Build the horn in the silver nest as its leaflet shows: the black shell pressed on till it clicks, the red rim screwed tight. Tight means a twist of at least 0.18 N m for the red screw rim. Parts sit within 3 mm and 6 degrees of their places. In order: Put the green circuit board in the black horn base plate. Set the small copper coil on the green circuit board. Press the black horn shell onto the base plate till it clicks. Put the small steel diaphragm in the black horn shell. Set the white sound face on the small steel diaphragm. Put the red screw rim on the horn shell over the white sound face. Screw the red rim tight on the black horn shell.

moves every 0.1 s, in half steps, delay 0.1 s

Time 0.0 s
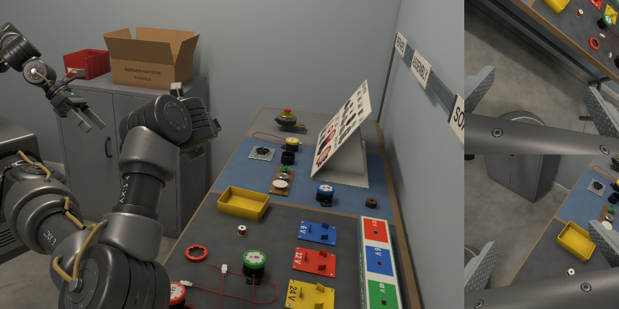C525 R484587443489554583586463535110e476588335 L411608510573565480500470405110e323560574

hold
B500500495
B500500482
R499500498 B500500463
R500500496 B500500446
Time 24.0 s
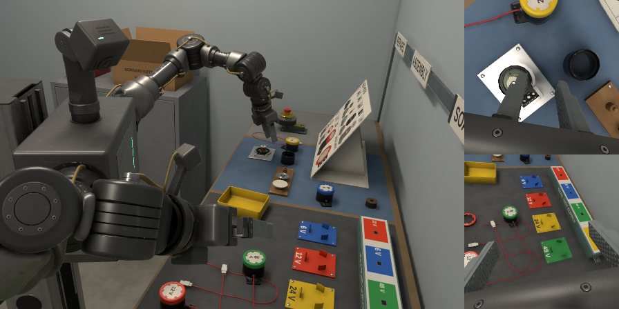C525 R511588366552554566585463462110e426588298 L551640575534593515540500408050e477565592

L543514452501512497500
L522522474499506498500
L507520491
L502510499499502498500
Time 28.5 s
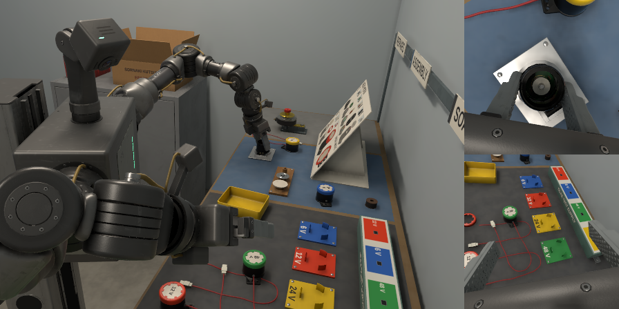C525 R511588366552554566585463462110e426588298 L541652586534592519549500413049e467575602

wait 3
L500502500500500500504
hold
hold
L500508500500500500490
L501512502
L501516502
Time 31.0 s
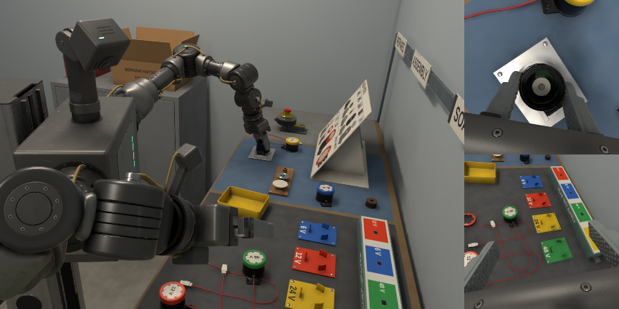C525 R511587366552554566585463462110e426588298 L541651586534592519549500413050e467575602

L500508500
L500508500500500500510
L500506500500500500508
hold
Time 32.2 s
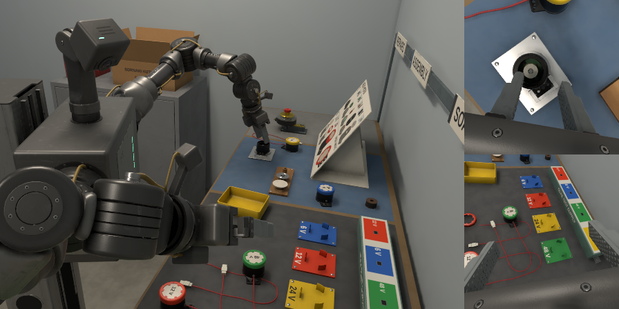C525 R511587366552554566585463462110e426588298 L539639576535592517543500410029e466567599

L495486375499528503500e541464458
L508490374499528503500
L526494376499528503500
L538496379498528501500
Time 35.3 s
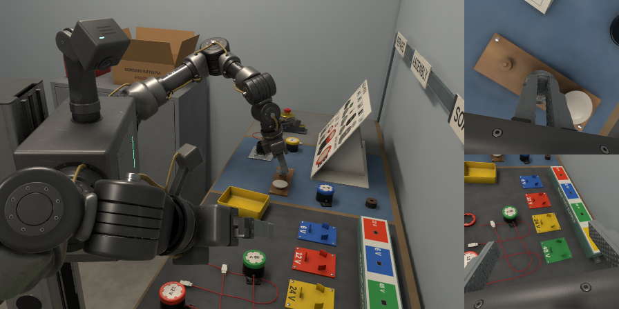C525 R511588366552554566585463462110e426588298 L555644534537593504510500401012e492563576

L476458596500480500500e441482552
L472480613500476500500e439498559
L469494622500472500500e441512562
L472496623500472500500e439514559
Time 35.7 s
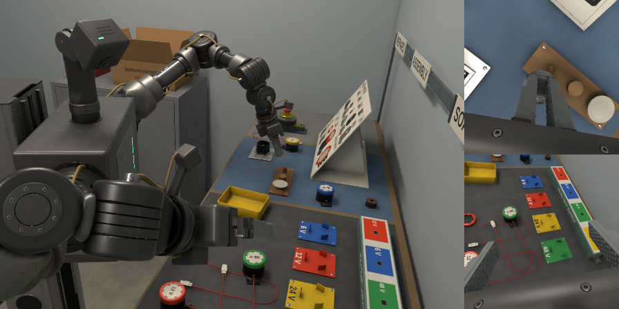C525 R511587366552554566585463462110e426588298 L549639557536593510528500404012e481562587

L469496622500472500500e441514552
L469496618500474500500
L471500615500474500500
L475508605500476500500
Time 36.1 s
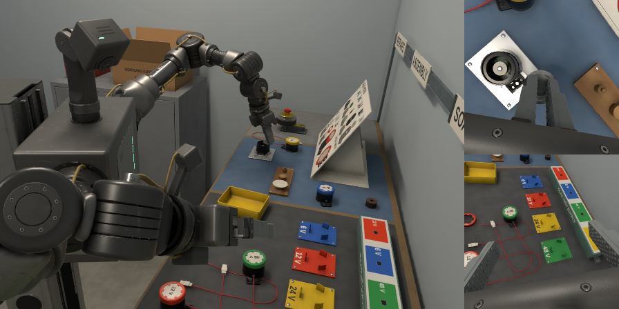C525 R511587366552554566585463462110e426588298 L544638576534593515542499409012e470565597

L482522574503482501500
L491532538
L498526512
hold
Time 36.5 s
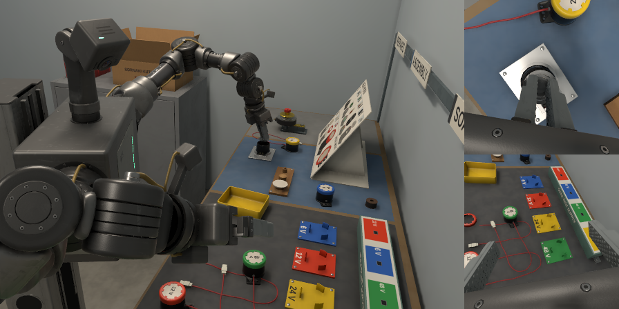C525 R511588366552554566585463462110e426588298 L542643586532593518549500413012e467570600

hold
hold
L498510501
L500518500
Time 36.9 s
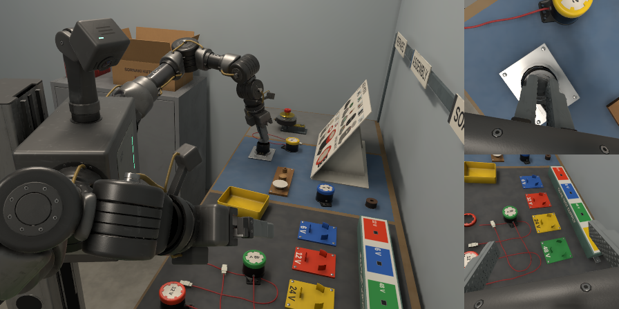C525 R511588366552554566585463462110e426588298 L542644586532593518549500413012e467570600

L500522500
L500516500
hold
hold
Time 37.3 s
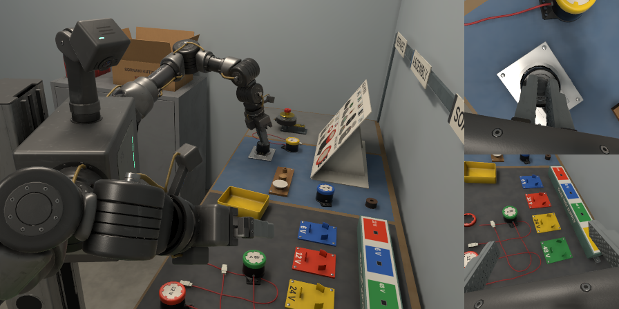C525 R511588366552554566585463462110e426588298 L542647587532593518549501413012e467572601

L500500500
hold
hold
L500500500500500500505
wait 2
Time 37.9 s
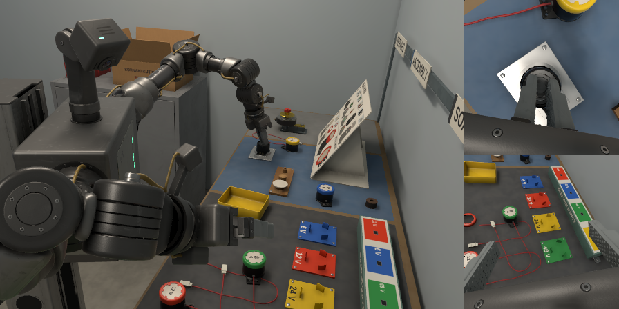C525 R511588366552554566585463462110e426588298 L542647586532593518549500413017e467572601

hold
L499488498
L500466496
L501450476499504498538
L504448445500512500500e509462479
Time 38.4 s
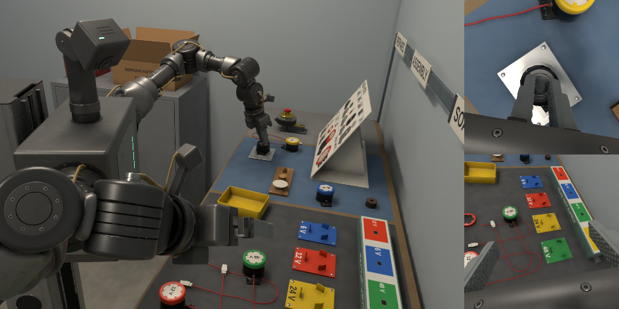C525 R511588366552554566585463462110e426588298 L542643586532593518549500413017e467569600

L507462411500520500500e522460470
L510480390501526502500
L510494380498526501500
L509500378498528501500
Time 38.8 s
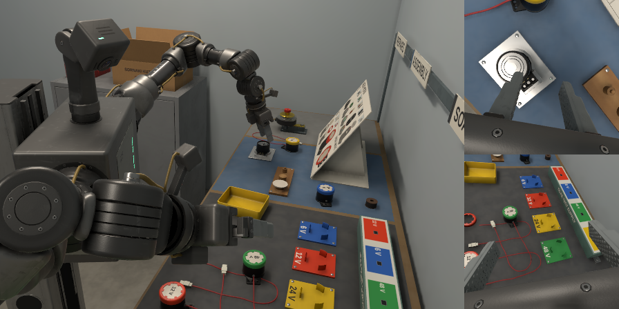C525 R511588366552554566585463462110e427588298 L544637566535593513535500406055e473563594

L508500379498528501500
L508502379500528500500e552476447
L509500376500528500500e554474440
L508500379500528500500e552478436
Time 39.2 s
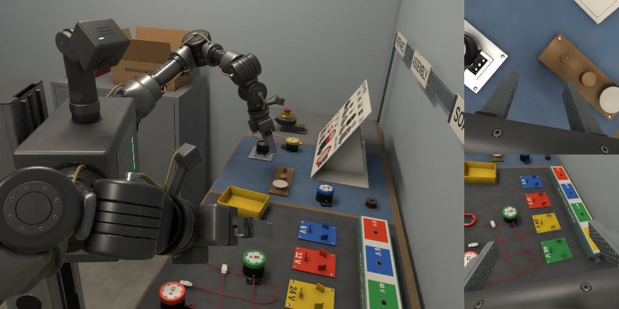C525 R511588366552554566585463462110e426588298 L545637543537593507517500401055e482559584

L506502381498526501500e550484437
L507502387498526501500
L506508407498520501500
L504522440500514500500
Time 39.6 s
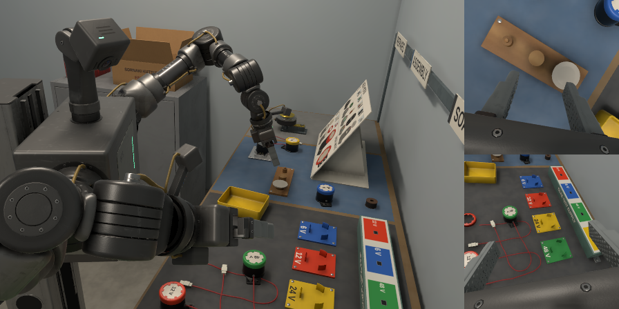C525 R511588366552554566585463462110e426588298 L546637522537593500501500400055e492556572

L502526471
hold
L500504500
hold
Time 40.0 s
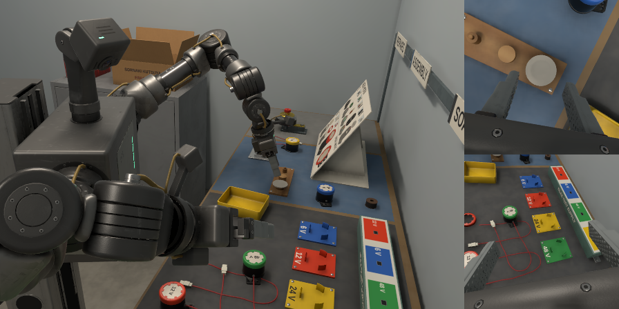C525 R511588366552554566585463462110e426588298 L547641518537593499498500400055e494558570

hold
L508518499
L515538500
L520552501
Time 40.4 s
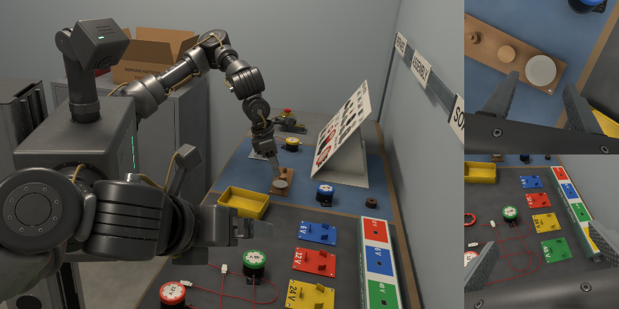C525 R511588366552554566585463462110e426588298 L548644518537593499498500400055e496560569

L520548501
L515538500
L509524501500500500496
L504516500
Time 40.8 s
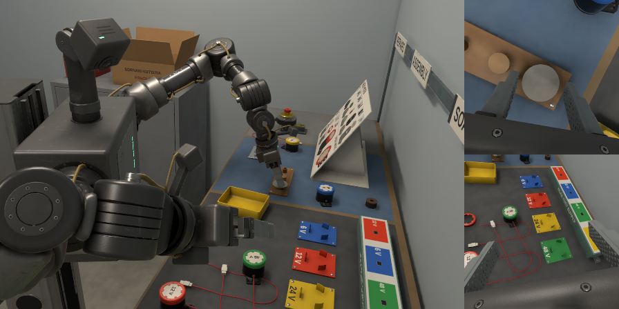C525 R511588366552554566585463462110e426588298 L551651518537593499498500400055e499565569

hold
hold
L500500500
hold
